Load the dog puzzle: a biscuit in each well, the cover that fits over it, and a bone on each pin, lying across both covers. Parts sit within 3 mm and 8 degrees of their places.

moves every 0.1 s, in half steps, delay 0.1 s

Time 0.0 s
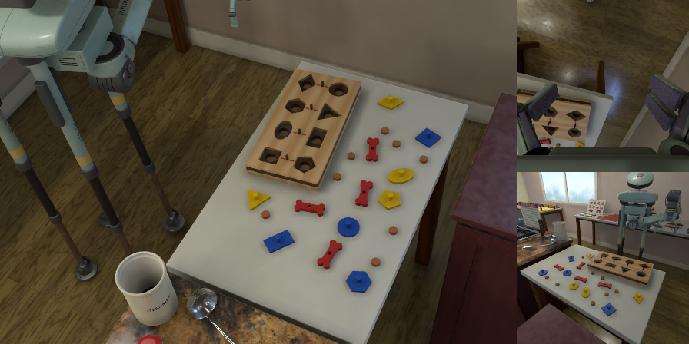C551 R452821664500600500520500598120e380801700

hold
B503499500
B512497499
B524494499
B537491499
B548488498
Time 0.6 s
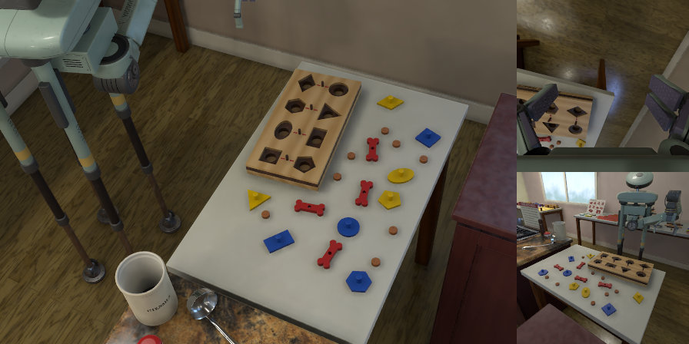C551 R458821661500600500520500598120e384801698

B555485497
B560484497
B563483498
B565483498
B563484497
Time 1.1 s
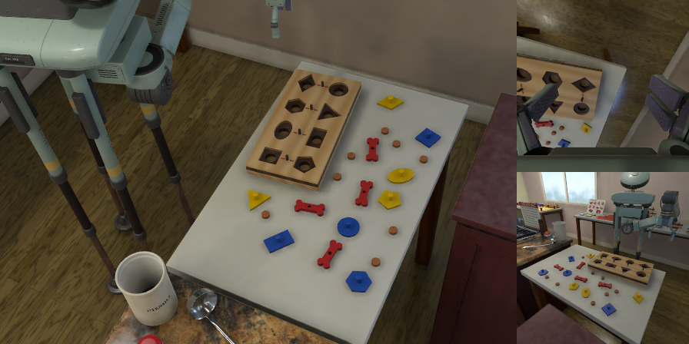C551 R486821645500600500521500598120e412801684

B559485497
B551487498
B541490498
B530492499
B518495499
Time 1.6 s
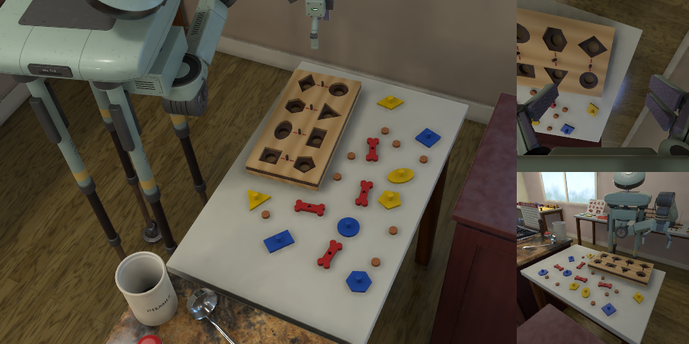C551 R512821631500600500522500597120e439801669

hold
hold
hold
hold
hold
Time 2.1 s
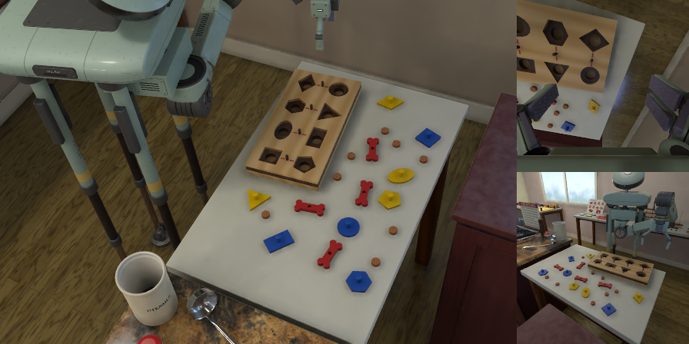C551 R514821629500600500522500597120e443801667

hold
hold
R510498486500500500460e503480490
R522500471500500500460e509464482
R535510454500502500460e528472477
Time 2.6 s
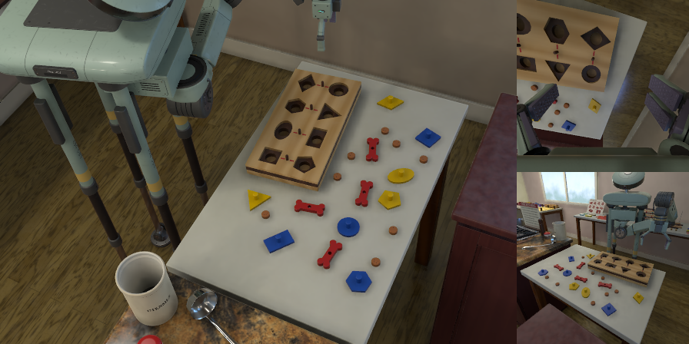C551 R516821627500600500522500597118e444800666

R543522442500502500460e545490476
R553534433500502500460e558502473
R557540427499502498460e564508471
R557544425499502498460e565508469
R557548425499500498462e568510464
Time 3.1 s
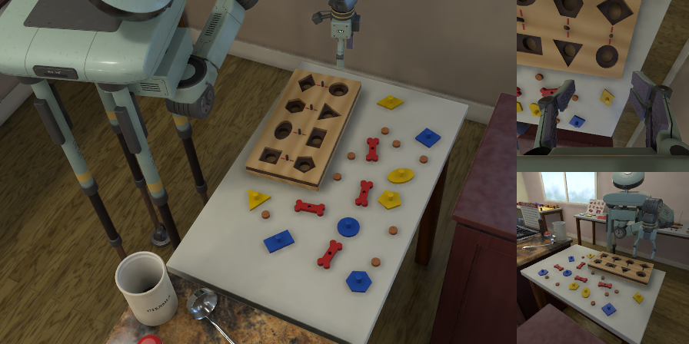C551 R528828611500600500524500597076e456797659

R557548427500500500500e565512461
R557548427500502500500
R557548425499502498500
R555550426499502498500
R555552428
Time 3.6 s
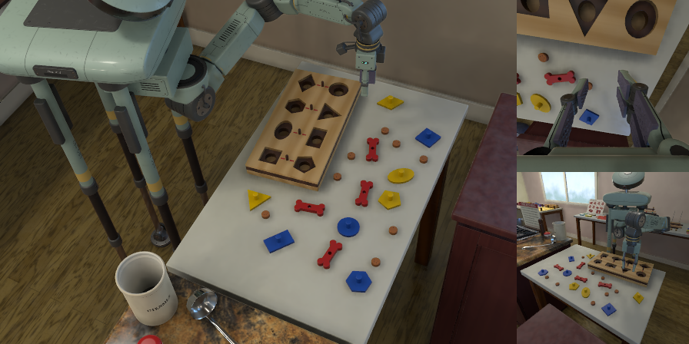C551 R543841592499600500525500597043e474801648

R556554430499502498500e557520444
R554554430e552520444
R553552433e548524443
R548552437499502498500
R541548448
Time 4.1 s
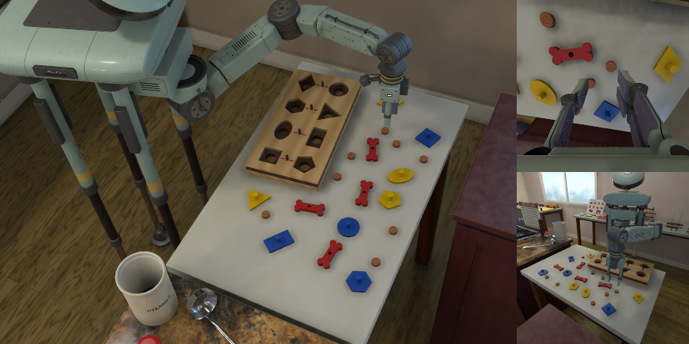C551 R557855573499600500526500596043e489807633

R530540460
R521530474
R511518488
hold
R500500500
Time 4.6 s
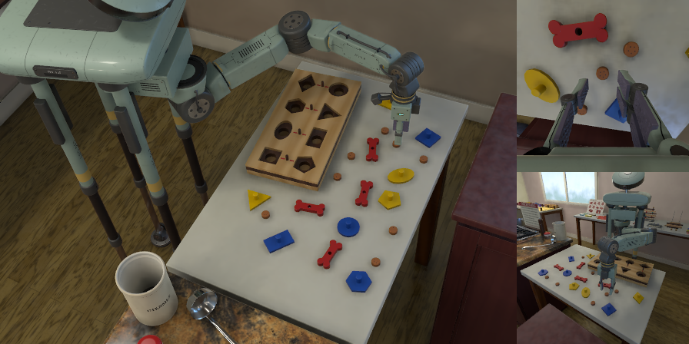C551 R563863565500600500527500596043e495812624

hold
hold
hold
R500520500
R500540500
R500540500e501512504
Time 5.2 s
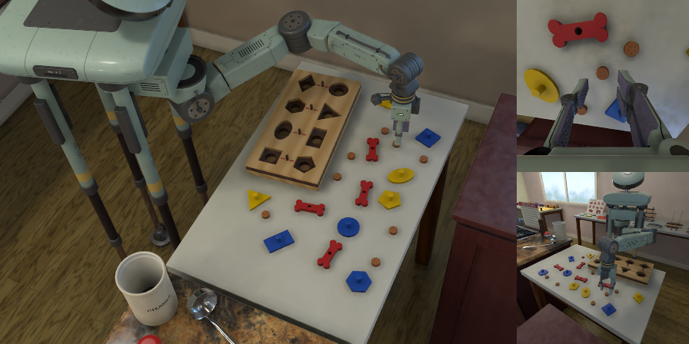C551 R563864565500600500527500596043e495813624

R500526500500500500474
R500512500
R500506500
hold
hold
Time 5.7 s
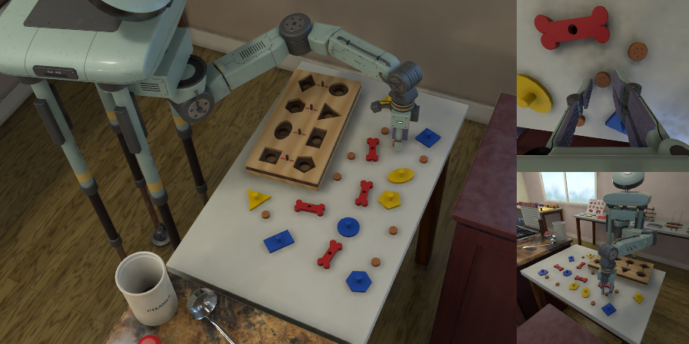C551 R563871565500600500527500596027e495815625

hold
R499482503
R493464509500500500494
R478456529
R462460549
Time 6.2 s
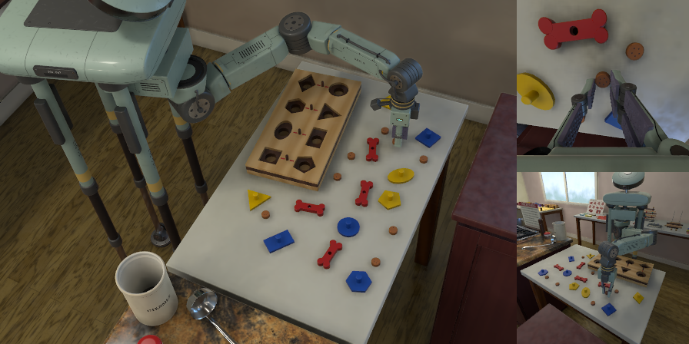C551 R563867566500600500527500596022e495814626

R452464568e453476567
R444468577e445476572
R439472581e440482572
R437476581e437488569
R440476582e432490566
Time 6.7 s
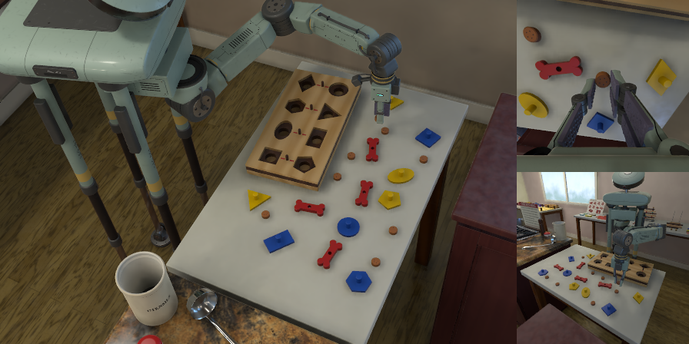C551 R550858583501600500527500596022e482809643

R438478583e429492563
R438482583e426496560
R438486583e424500556
R445490574e431500545
R453496565
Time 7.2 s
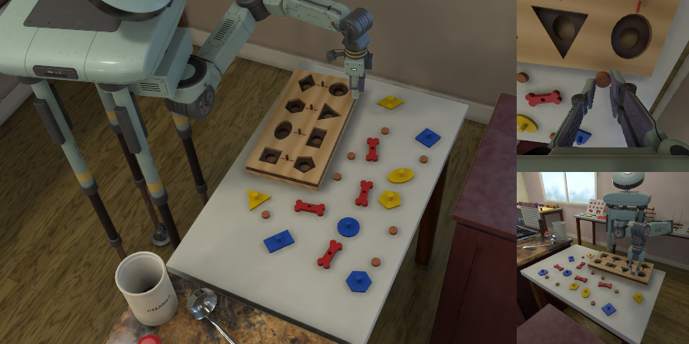C551 R534853604501600500527500596022e463807659

R463502551
R474510535
R487508517
hold
hold
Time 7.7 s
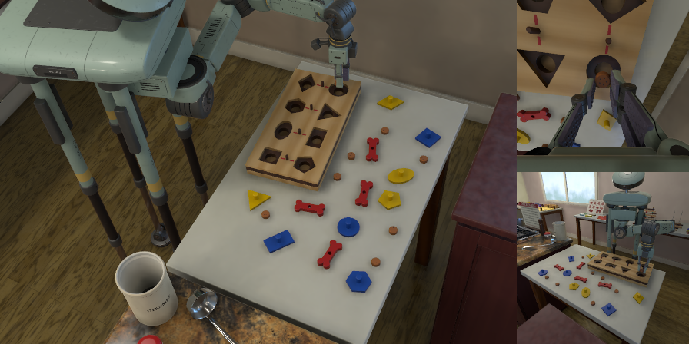C551 R525854616500600500527500596022e452809666

hold
R501518502
R501532502
R500534500
R500524500
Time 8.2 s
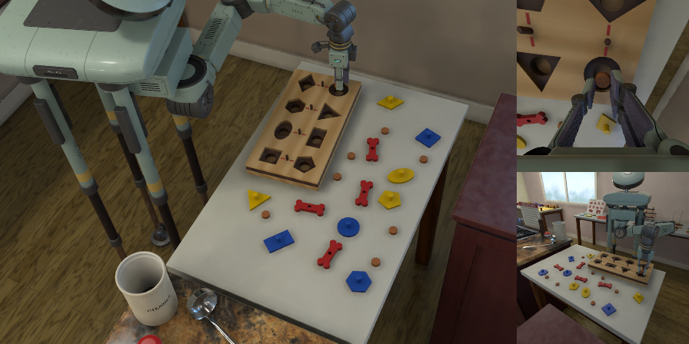C551 R525858616500600500527500596022e452811667

R500516500
R500508500500500500513e496498501
hold
hold
hold
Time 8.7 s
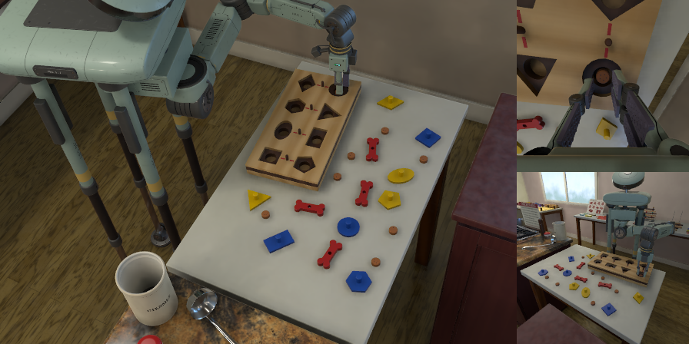C551 R525861616500600500527500596030e452812667

hold
hold
R501484497
R506468494
R523468475
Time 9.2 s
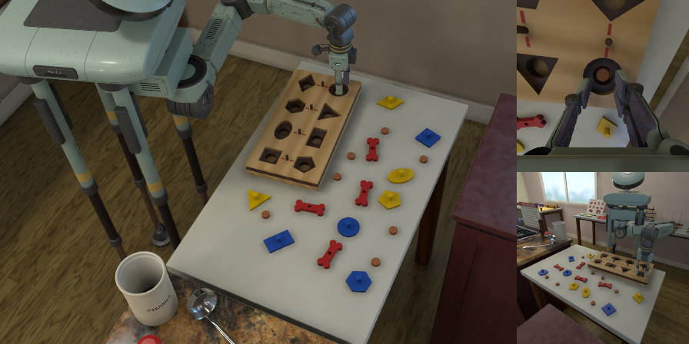C551 R525858616500600500527500596035e452812667

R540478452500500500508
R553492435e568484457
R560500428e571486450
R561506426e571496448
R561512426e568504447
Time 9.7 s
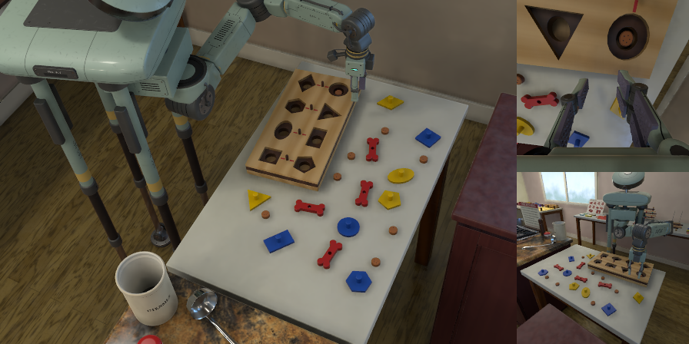C551 R537855602499600500527500596043e465808658

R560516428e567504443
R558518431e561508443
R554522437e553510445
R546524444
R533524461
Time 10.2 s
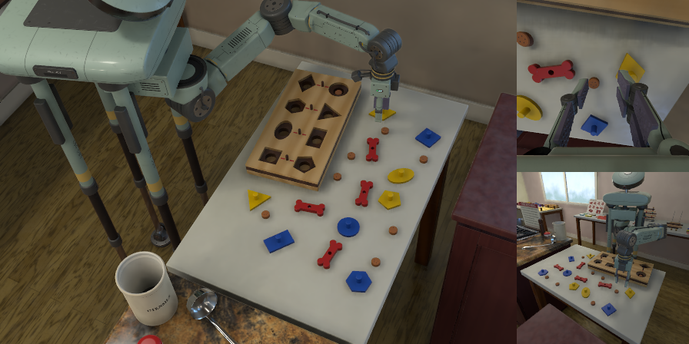C551 R553860584499600500527500596043e483809642

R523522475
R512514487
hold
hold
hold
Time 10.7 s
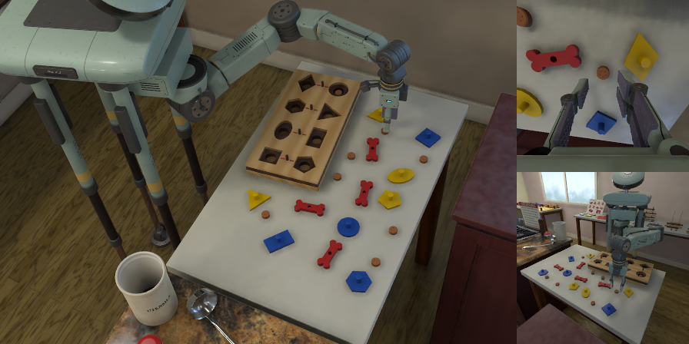C551 R557863579500600500527500596043e488812636

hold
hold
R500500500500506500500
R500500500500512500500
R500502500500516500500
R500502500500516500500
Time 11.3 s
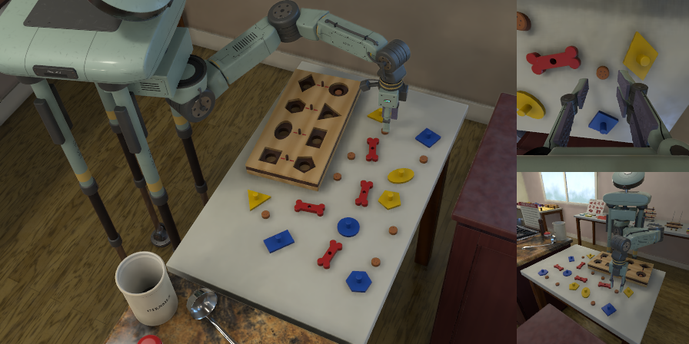C551 R557863579500600500532500595043e488812637

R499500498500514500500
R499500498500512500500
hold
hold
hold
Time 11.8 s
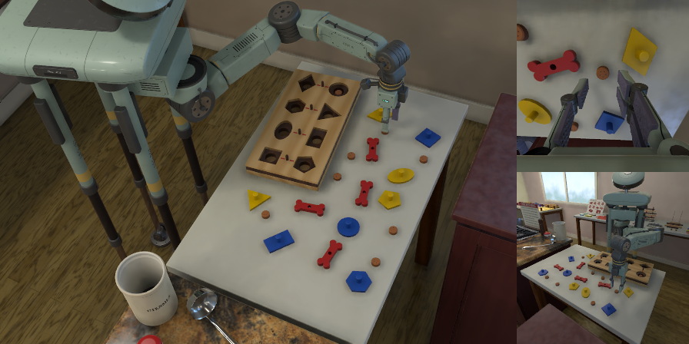C551 R557863579500600500541500591043e488813637

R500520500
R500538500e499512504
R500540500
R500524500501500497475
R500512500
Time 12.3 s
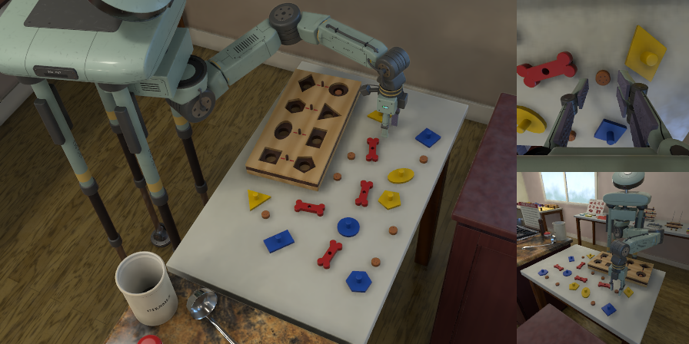C551 R557870579500600500541500591043e488815637

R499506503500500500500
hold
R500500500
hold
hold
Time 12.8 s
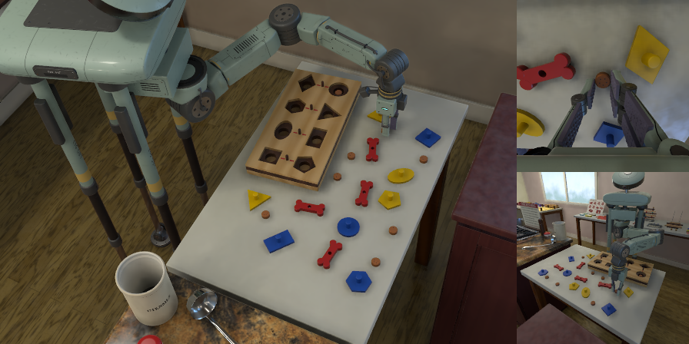C551 R556871579500600500541500591022e488816638

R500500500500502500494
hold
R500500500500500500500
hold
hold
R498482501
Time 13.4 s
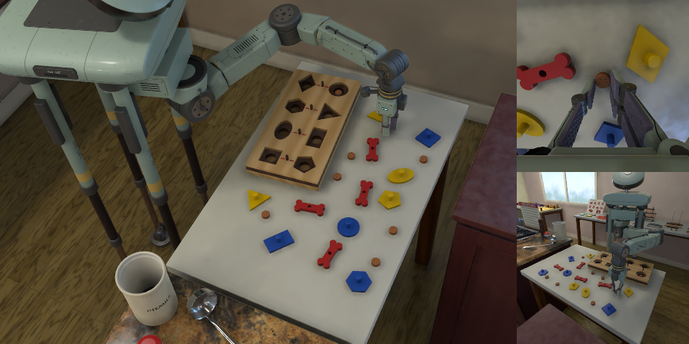C551 R556871579500600500542500591022e488816638

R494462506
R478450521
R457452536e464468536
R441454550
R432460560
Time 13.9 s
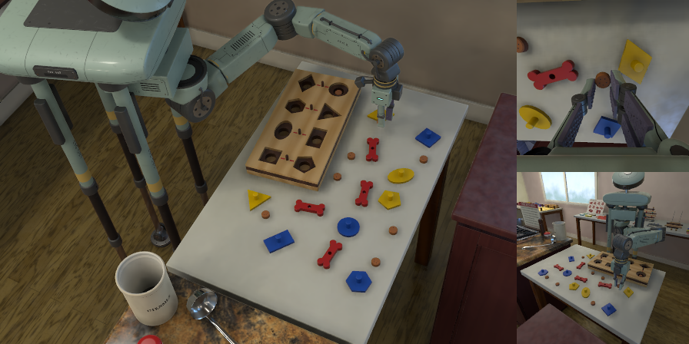C551 R552862583501600500542499591022e484811642

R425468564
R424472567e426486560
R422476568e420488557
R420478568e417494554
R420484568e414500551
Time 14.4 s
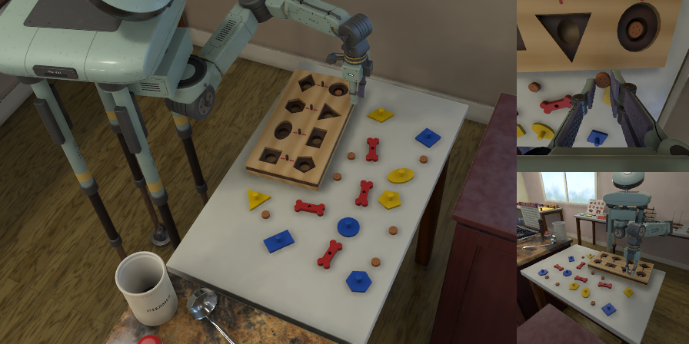C551 R533853599501600500542499591022e465807658

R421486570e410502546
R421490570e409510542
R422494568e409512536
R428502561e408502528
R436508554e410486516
